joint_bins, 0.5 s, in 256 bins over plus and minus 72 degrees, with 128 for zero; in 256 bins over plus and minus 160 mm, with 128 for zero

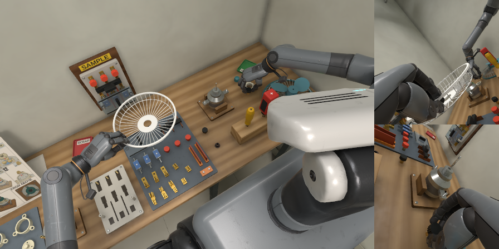R joints 22 80 -42 98 108 -43 -50, 522 -367 77, 0 0 -100, 58 81 0, 16, tips 16 29 123, 25 62 125, 6 62 124, -13 40 59. L joints -3 55 3 112 127 -58 -69, 490 209 230, 24 -64 -73, -25 68 -69, 0, tips 17 -42 123, 24 -54 124, 6 -51 124, -14 -43 57. Torso joints 722. Base. Camera 58 140 928, 47 -18 -87, -50 -86 -9

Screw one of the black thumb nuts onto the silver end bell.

143 127 123 142 103 129 174 5 128 128 128 128 128 128 128 128 128 128 129 127 128 128 128 128 128 128 128 2 128 128 128 128 128 128 128 128 128 128 128 128 128 128 128 128
